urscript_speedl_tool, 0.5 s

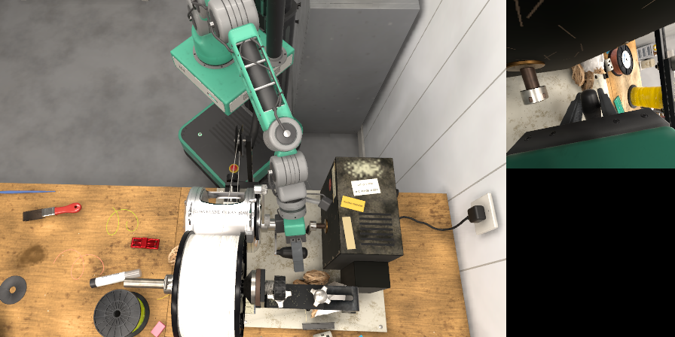R 91 988 145, 11 72 -69, -2 -69 -72, 32. Camera 1069, -2 93 38, 100 2 0

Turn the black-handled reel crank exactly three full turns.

speedl(in_tool([0.015, 0.002, -0.128, -0.15, 0.00, -0.02]), a=5)
rq_move(208)
